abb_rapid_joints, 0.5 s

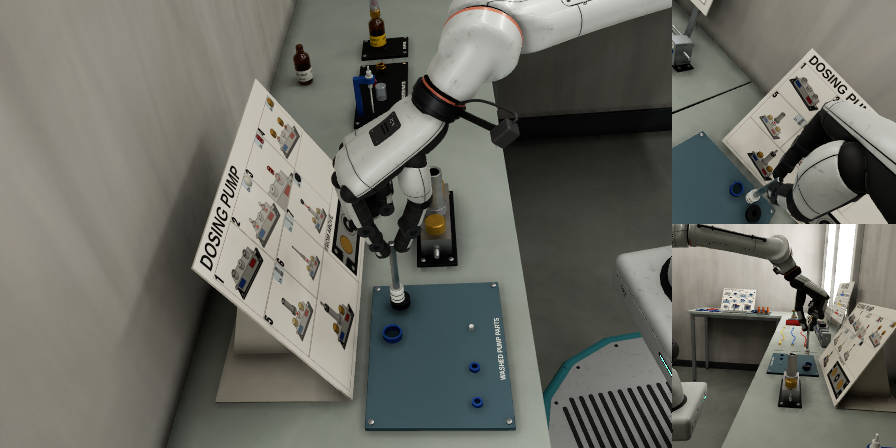R joints -4 -9 106 -15 54 -14, 586 60 171, 1 -1 -100, 100 8 1, 0, tips 21 49 176, 24 75 179, 9 63 90, -14 59 80, -31 59 73. Torso joints 353. Camera 636 726 793, 1 -76 -65, -99 10 -14
MoveAbsJ [-4.3,-9.5,105.9,-14.5,53.7,-14.4], vmax, fine, tool0;
g_MoveTo 0.0;
Set_thumb [21.1,48.9,176.4];
Set_index [23.6,74.6,178.5];
Set_middle [9.4,63.2,89.9];
Set_ring [-14.2,58.8,80.5];
Set_little [-30.8,59.0,72.9];
Set_torso [352.6];

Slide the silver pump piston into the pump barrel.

MoveAbsJ [11.1,-15.2,101.3,-7.9,67.9,-36.9], vmax, fine, tool0;
g_MoveTo 0.4;
Set_thumb [22.4,61.0,172.5];
Set_index [25.7,61.8,174.1];
Set_middle [9.4,64.5,88.7];
Set_ring [-14.1,60.3,79.2];
Set_little [-30.5,59.6,72.4];
